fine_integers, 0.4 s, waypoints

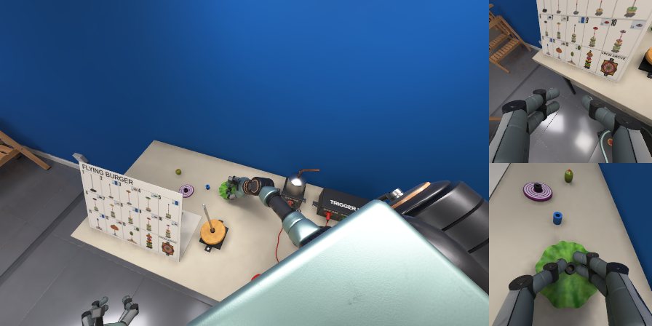R 574 -221 887, 64 29 -71, 63 -74 26, 10, tips 0 -14 145, 12 11 145, -12 15 147. L 321 240 1046, 73 0 -69, -26 -93 -27, 32, tips 0 25 146, 12 -24 147, -12 -24 147. Base. Head -30 52. Camera 116 -38 1700, 53 -31 -79, -50 -87 0
57364,-22062,88747,-26555,-11312,-11812,1001,0,-1380,14459,1151,1137,14523,-1151,1525,14653,32080,23970,104617,-27048,5294,-11699,3173,0,2475,14565,1151,-2407,14654,-1151,-2408,14654,0,0,0,-5229,9072

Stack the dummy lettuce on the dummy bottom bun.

57088,-21443,93792,-25912,-12153,-11660,747,0,-1280,14459,1152,1237,14623,-1152,1124,14553,32093,23964,104626,-27050,5292,-11706,3208,0,2495,14572,1152,-2456,14653,-1152,-2456,14653,2,0,0,-5234,9072
